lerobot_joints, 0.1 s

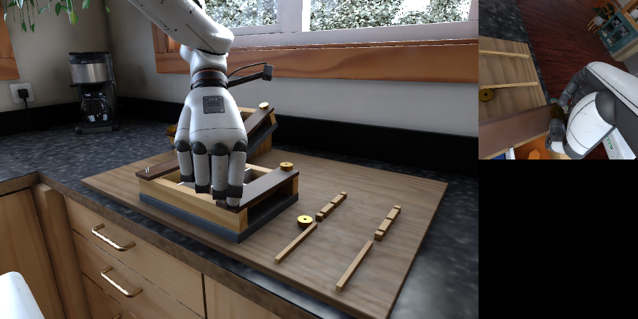R joints -12 13 108 -56 107 112, 476 -11 87, 0 1 -100, -61 -79 -1, 15, tips 24 41 154, 25 92 156, 9 62 105, -14 57 93, -30 55 84. Torso joints 520. Base. Camera 147 -382 334, 65 68 -33, 71 -70 -3
{"j1.pos": -12.2, "j2.pos": 13.3, "j3.pos": 108.1, "j4.pos": -56.3, "j5.pos": 107.1, "j6.pos": 112.5, "grip.pos": 11, "thumb_x.pos": 23.8, "thumb_y.pos": 40.7, "thumb_z.pos": 154.3, "index_x.pos": 24.8, "index_y.pos": 91.7, "index_z.pos": 156.5, "middle_x.pos": 9.1, "middle_y.pos": 62.0, "middle_z.pos": 105.3, "ring_x.pos": -14.1, "ring_y.pos": 56.8, "ring_z.pos": 93.5, "little_x.pos": -30.4, "little_y.pos": 55.2, "little_z.pos": 83.7, "t1.pos": 519.8, "forward.pos": 0.0, "left.pos": 0.0, "turn_left.pos": 0.0}

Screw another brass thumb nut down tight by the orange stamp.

{"j1.pos": -16.1, "j2.pos": 6.1, "j3.pos": 117.3, "j4.pos": -60.5, "j5.pos": 93.8, "j6.pos": 103.7, "grip.pos": 11, "thumb_x.pos": 24.1, "thumb_y.pos": 41.3, "thumb_z.pos": 154.3, "index_x.pos": 24.8, "index_y.pos": 91.6, "index_z.pos": 156.4, "middle_x.pos": 9.1, "middle_y.pos": 62.1, "middle_z.pos": 105.6, "ring_x.pos": -14.2, "ring_y.pos": 57.0, "ring_z.pos": 93.0, "little_x.pos": -30.2, "little_y.pos": 55.6, "little_z.pos": 85.0, "t1.pos": 519.8, "forward.pos": 0.2, "left.pos": 0.0, "turn_left.pos": 0.0}
